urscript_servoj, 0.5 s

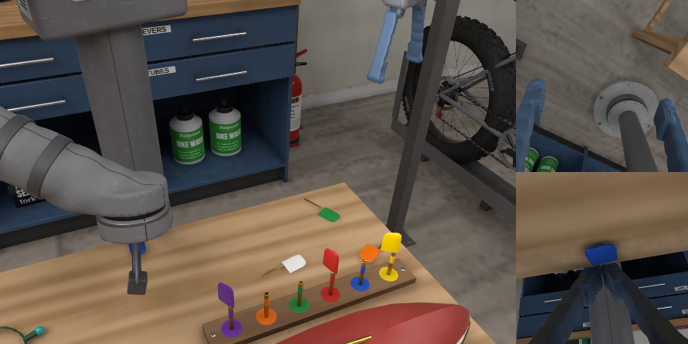R joints 79 28 -110 71 160 -107 85, 435 -152 9, -66 19 -73, -27 -96 0, 1. L joints 75 63 -65 103 130 -127 92, 506 379 194, 0 0 -100, 15 -99 0, 124. Camera 1018 -319 532, -66 48 -58, 59 81 0
servoj([1.3819, 0.4863, -1.9249, 1.2402, 2.7883, -1.8676, 1.4897]) # right
rq_move(252) # right
servoj([1.3008, 1.0984, -1.1424, 1.7929, 2.2768, -2.2204, 1.6034]) # left
rq_move(0) # left

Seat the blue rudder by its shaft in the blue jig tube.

servoj([1.4707, 0.4711, -1.9015, 1.2896, 2.6603, -1.7941, 1.5321]) # right
rq_move(255) # right
